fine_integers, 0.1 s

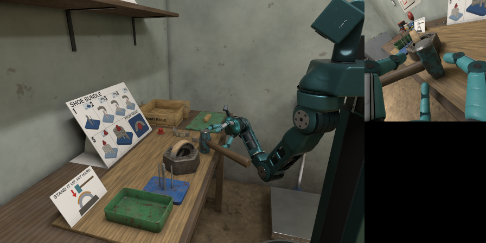R 380 -208 82, 78 60 -17, 23 -53 -82, 78, tips 0 -48 152, 41 23 152, -41 24 152. Base. Camera 483 731 501, 3 -94 -35, -100 -3 -2
38021,-20757,8189,-18511,2950,-10817,7842,0,-4808,15214,4059,2343,15193,-4122,2380,15239,0,0,0

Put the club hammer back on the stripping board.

39698,-19510,7823,-18533,3015,-10734,7494,0,-4698,15253,4022,2293,15229,-4018,2335,15242,-4,0,6
